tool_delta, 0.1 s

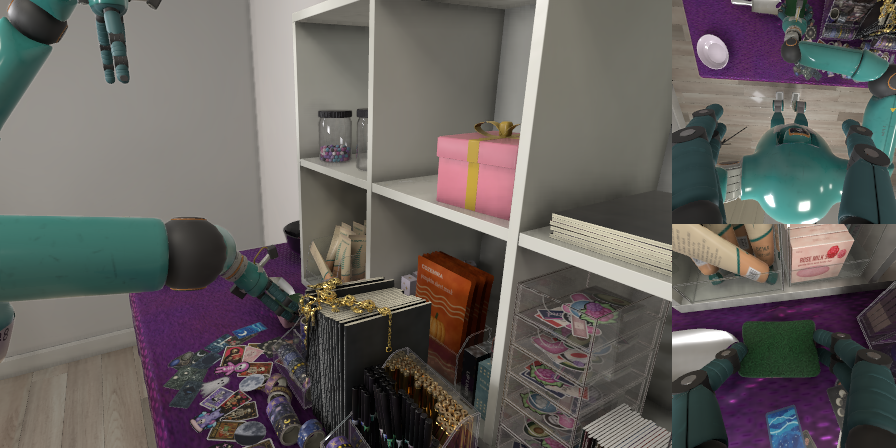R -104 457 842, 66 70 28, 40 -1 -92, 74, tips 0 -50 145, 12 40 147, -12 42 147. L -356 -23 745, 0 100 0, 49 0 -87, 126, tips 0 75 145, 12 -74 147, -12 -74 147. Camera 1258, 0 31 95, 100 1 0

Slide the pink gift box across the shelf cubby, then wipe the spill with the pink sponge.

R494500506500500500499t500500501i500503500m500502500 L500500500500500500500
